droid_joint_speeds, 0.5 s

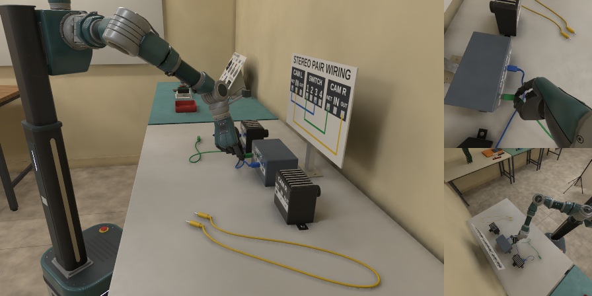R joints 80 107 -115 92 -113 49 -23, 275 -665 54, 59 -4 -81, -70 -51 -49, 0, tips 22 57 116, 21 75 126, 5 40 64, -10 37 59, -21 38 54. Torso joints 738. Base. Camera -524 -1237 463, 72 59 -37, 63 -77 0

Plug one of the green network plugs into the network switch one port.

[0.00, 0.00, 0.00, 0.00, 0.00, 0.00, 0.00, 1.00, 0.001, -0.004, 0.008, 0.000, -0.005, -0.001, 0.000, 0.000, 0.000, 0.000, 0.000, 0.000, 0.000, 0.000, 0.000, 0.000, 0.000, 0.000, 0.000]
